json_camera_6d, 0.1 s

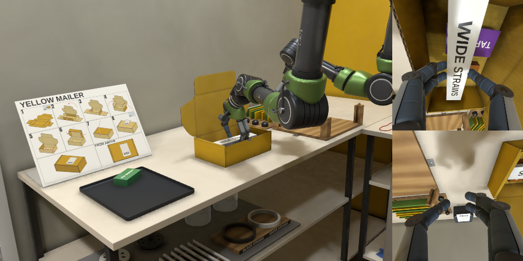R 350 -122 1580, -24 79 56, -74 22 -63, 28, tips 0 -23 145, 12 22 146, -12 22 146. L 146 28 1455, 8 88 47, -68 -30 67, 36, tips 0 27 144, 12 -26 146, -12 -26 146. Base. Camera 1306, -5 -96 -28
{"right": {"position": [0.350, -0.122, 1.580], "rotation": [0.625, 0.566, -0.538, -0.744, 0.222, -0.630], "gripper": 0.028, "thumb": [0.000, -0.023, 0.145], "index": [0.012, 0.022, 0.146], "middle": [-0.012, 0.022, 0.146]}, "left": {"position": [0.146, 0.028, 1.455], "rotation": [-0.729, 0.372, -0.574, -0.680, -0.300, 0.669], "gripper": 0.036, "thumb": [0.000, 0.027, 0.144], "index": [0.012, -0.026, 0.146], "middle": [-0.012, -0.026, 0.146]}, "base": [0.000, 0.000, 0.000]}

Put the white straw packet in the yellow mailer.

{"right": {"position": [0.350, -0.121, 1.579], "rotation": [0.625, 0.565, -0.539, -0.744, 0.223, -0.630], "gripper": 0.027, "thumb": [0.000, -0.023, 0.145], "index": [0.012, 0.021, 0.146], "middle": [-0.012, 0.022, 0.146]}, "left": {"position": [0.149, 0.044, 1.461], "rotation": [-0.732, 0.377, -0.567, -0.676, -0.302, 0.672], "gripper": 0.035, "thumb": [0.000, 0.028, 0.144], "index": [0.012, -0.027, 0.146], "middle": [-0.012, -0.027, 0.146]}, "base": [0.000, 0.000, 0.000]}
